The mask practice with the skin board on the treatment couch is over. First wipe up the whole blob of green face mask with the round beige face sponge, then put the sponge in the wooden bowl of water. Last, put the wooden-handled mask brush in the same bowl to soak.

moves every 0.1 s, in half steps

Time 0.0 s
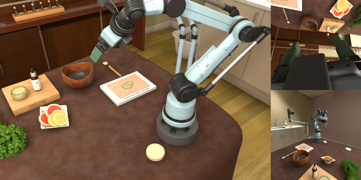C538 R475592424456579544444515418094

R500500500500500500489
R503506497499500499500
R508512491497500494500
R518528481491498489500
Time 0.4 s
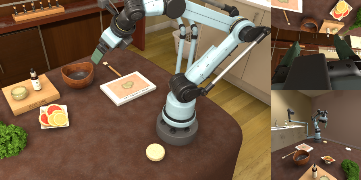C538 R477594423458580543445515418086

R528546468487498482500
R539562457484496476500
R547572448480496472500
R553578445477496469500
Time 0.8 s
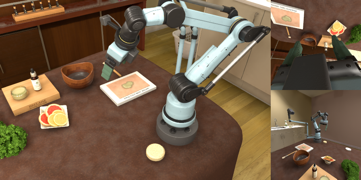C538 R485607414472591531449513415083

R554582444477496466500
R553578445478496468500
R553576445478496468500
R554578444478496468500
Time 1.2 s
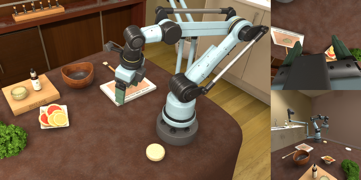C538 R494621404489598518453511412083

R553578442475496468500
R553576445475496468500
R553576445477496469500
R553576448478496468500
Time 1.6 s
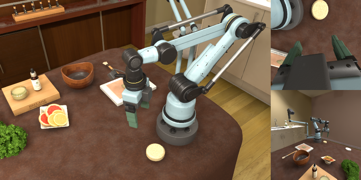C538 R506639391514599501459506409083

R551576450478496468500
R546572455478496471500
R542566462481496473500
R532552473484498479500
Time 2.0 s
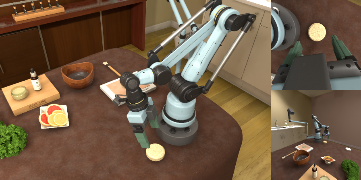C538 R515652383531594489462502408083

R522534483488498486500
R511518491
R506508497
hold
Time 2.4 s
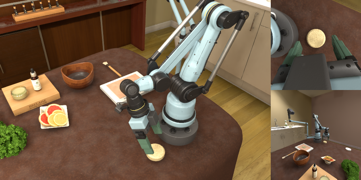C538 R518656381537591485463500407083

hold
hold
R501508501
R504518499
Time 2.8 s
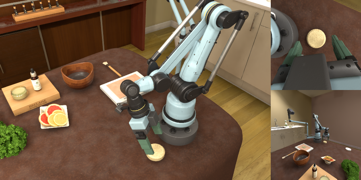C538 R518658381537592485463500407083

R508532497
R511542497
R513542498
R510536498
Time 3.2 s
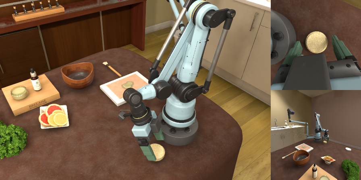C538 R520665381537592485463500407083

R508528497
R506520497
hold
R500504500
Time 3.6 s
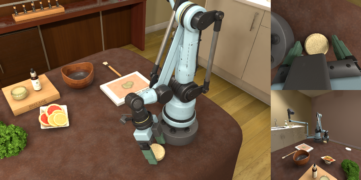C538 R521669380537592485463500407083

hold
R500500500501500499466
hold
hold
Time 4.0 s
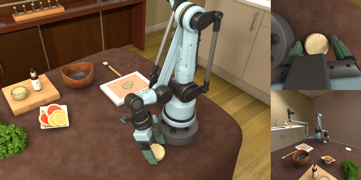C538 R521669380538591485463500407074

hold
hold
hold
hold
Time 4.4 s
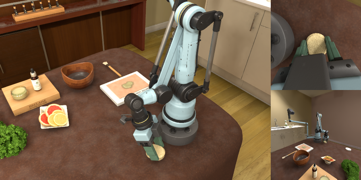C538 R521669380538591485463500407050

hold
hold
hold
R496488499500508500500
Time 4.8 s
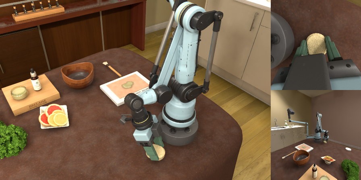C538 R521669380538591485463500407050

R493472496500516500500
R486458495500528500500
R479452493499536501500
R473452496499542501500
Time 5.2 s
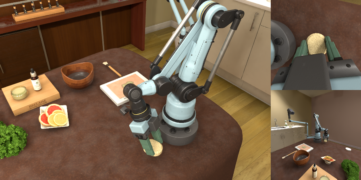C538 R518660379534591478444500417050

R469458501500542500500
R465468505500542500500
R462476508500542500500
R461484512500542500500
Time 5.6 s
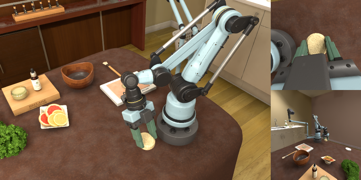C538 R511654380526591469422500437050

R461488515500540500500
R461492515500540500500
R462492516500542500500
R461496521500542500500
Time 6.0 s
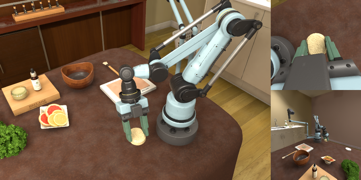C538 R504652383517591463409500459050

R464498523500542500500
R464500526500540500500
R465500528500540500500
R464502529501542501500
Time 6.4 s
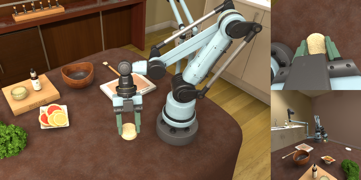C538 R495652389504591459400500490050

R465502530501542501500
R468500533500542500500
R468500536500540500500
R468500539500540500500
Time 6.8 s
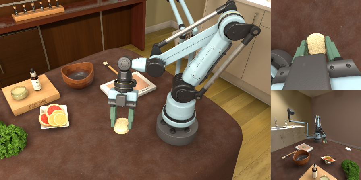C538 R489652396492591460402500520050

R470502540501542501500
R473500543501542501500
R475500543501540499500
R475500546500540500500
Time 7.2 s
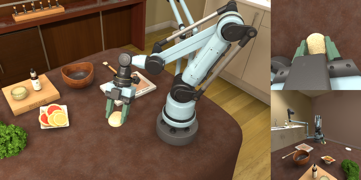C538 R483652405481591464412500547050

R478502549500542500500
R481502548500542500500
R483500550501542499500
R483500553501542501500
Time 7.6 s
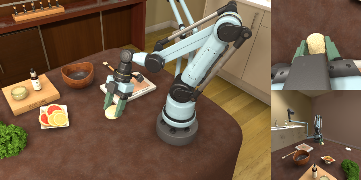C538 R479652415471591471429501571050

R485500555501542501500
R490500557500542500500
R493500557501540499500
R494500558501540499500
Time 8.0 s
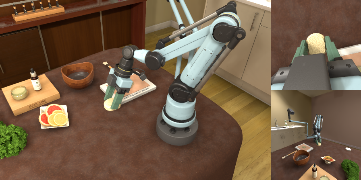C538 R477652426464591481453500588050

R495500557500542500500
R498500559500542500500
R503502561500542500500
R505502561501542501500
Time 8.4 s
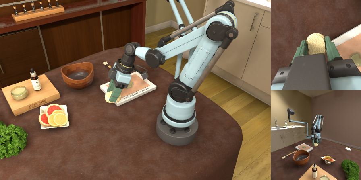C538 R477652438460591491480501598050

R508500561501542501500
R511500561501540499500
R514500561501540499500
R517500563500542500500
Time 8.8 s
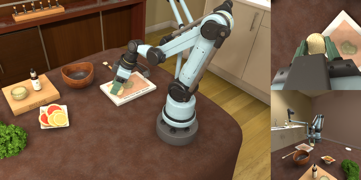C538 R479652449459591502506500600050

R520500560500542500500
R524504562500542500500
R525508560501542499500
R528510560501542499500
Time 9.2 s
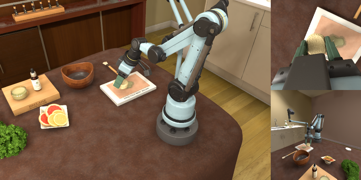C538 R484653463462591515538500592050

R532510559500542500500
R532512556500540500500
R529516550500540500500
R526518542501536499500
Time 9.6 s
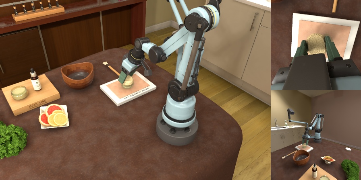C538 R490656474468591525563501578050

R520516531501530499500
R510510518
R504504507500506500500
hold
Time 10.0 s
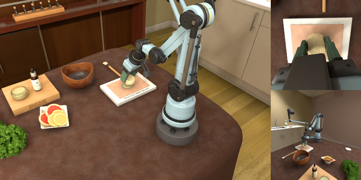C538 R493658478471591529571500571050

hold
hold
R499508499
R499518499
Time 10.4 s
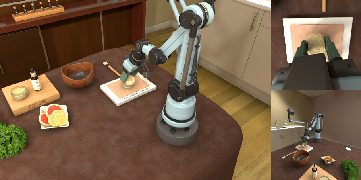C538 R492659477471591529571500571050

R499524499
R500522497
R501518499
R500512500
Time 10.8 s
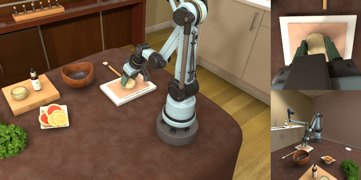C538 R492663477471591529570500571050

R497506500
R496502499
R499502496
R500502494
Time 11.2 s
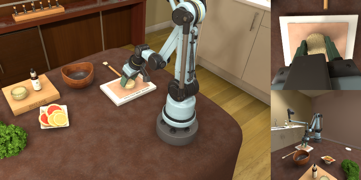C538 R492664477471591529571500571050

R503500494
R506500497
R510500504
R510500510
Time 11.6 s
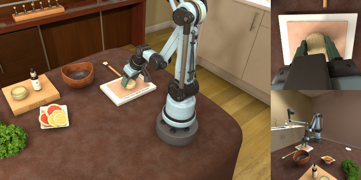C538 R493664476471591529570500571050

R504500513
R499500513
R496500510
R492500506
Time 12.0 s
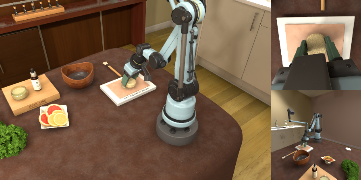C538 R493664479471591528570500571050

R489502497
R486500492
R488500486
R491500483
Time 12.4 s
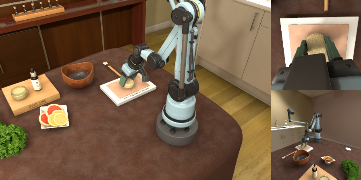C538 R491664477471591529571500571050

R500502483
R505500486
R513500493
R517500503
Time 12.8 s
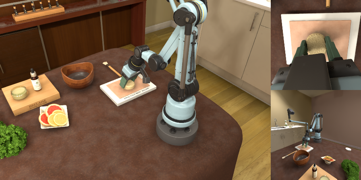C538 R492664475471591529570500571050

R520502514
R519500521
R512500525
R503500525
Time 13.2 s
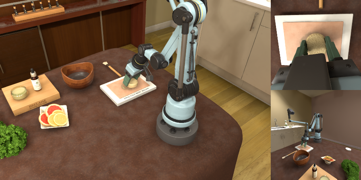C538 R495664479471591528570500571050

R490500519
R480500509
R472500495
R470500482
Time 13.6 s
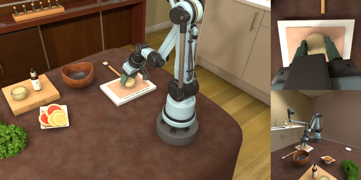C538 R491664480471591529571500571050

R477500472
R484502465
R499502466
R512500473
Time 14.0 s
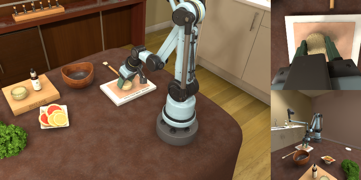C538 R489664473471591529571500571050

R527500490
R534500505
R537500525
R533500538
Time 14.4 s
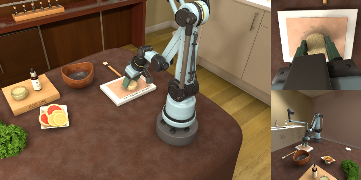C538 R496664476471591528570500571050

R519500546
R502502544
R482500533
R466500515
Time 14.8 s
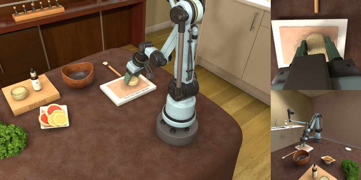C538 R495664483471591528570500571050

R456500491
R454500470
R462500453
R476500444
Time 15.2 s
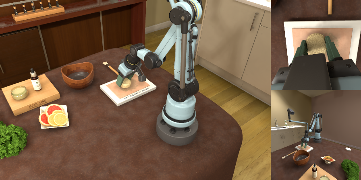C538 R487664478471591529571500571050

R500502450
R521502464
R539500488
R548500510
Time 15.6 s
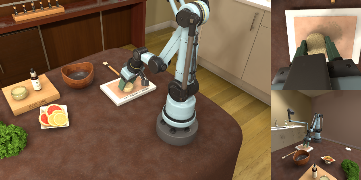C538 R492664471471591529571500571050

R550500534
R542500552
R522500558
R500500552
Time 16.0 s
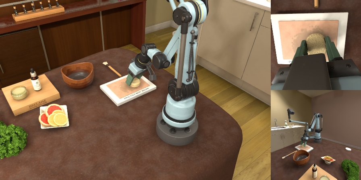C538 R498664481471591528570501571050

R477500536
R461500518
R458494506
R463484504
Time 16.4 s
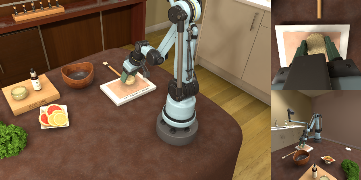C538 R491663484471591528570500571050

R468466502
R469452501
R468442502
R468440502
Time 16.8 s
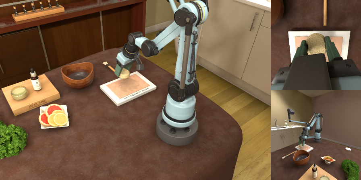C538 R485653485471591528570500571050

R473452502
R480464500
R489482500
hold
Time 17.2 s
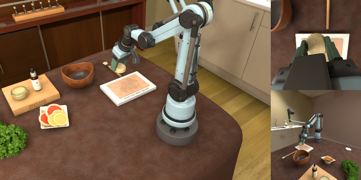C538 R481647485471591528571500571050

R500500500
hold
R500500500
R503504503500502500500
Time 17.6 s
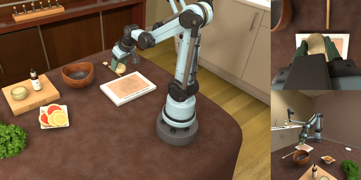C538 R481647485471591529570500571050

R510512504500504500500
R521524509500508500500
R533540515500512500500
R539552518500514500500
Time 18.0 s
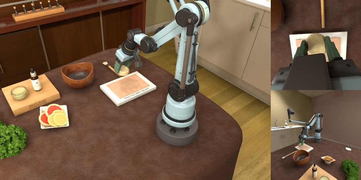C538 R486653487473591530575500566050

R536554515500514500500
R524548509500510500500
R510538504
R501526501
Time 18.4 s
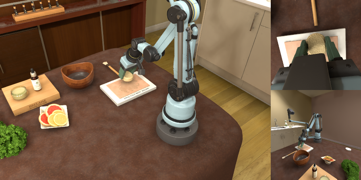C538 R490662489474591532579500562050

R500518500
R501510499
R501504496
R506502497
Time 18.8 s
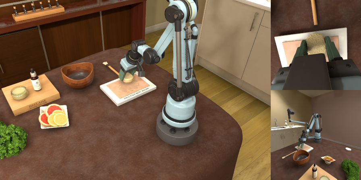C538 R490664489474591532579500562050

R510500501
R509500508
R500500517
R489500514
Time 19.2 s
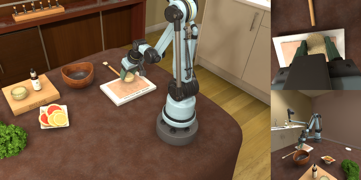C538 R491664491474591532578500562050

R480500503
R480500489
R487500479
R502502477
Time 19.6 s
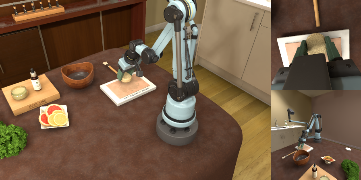C538 R488664489475591532578500562050

R517502483
R524500495
R523500511
R512500522
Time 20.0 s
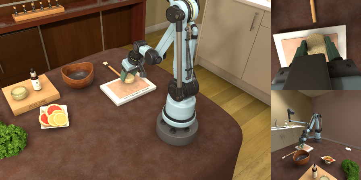C538 R492664488474591532579500562050

R498500526
R491496521
R496486510
R504480499500502500500
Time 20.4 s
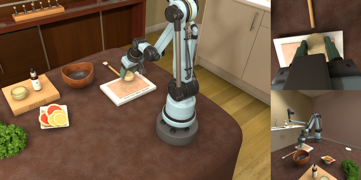C538 R491663492474591532578500562050

R510482493500506500500
R521488484500512500500
R536490474500518500500
R546494467501522499500
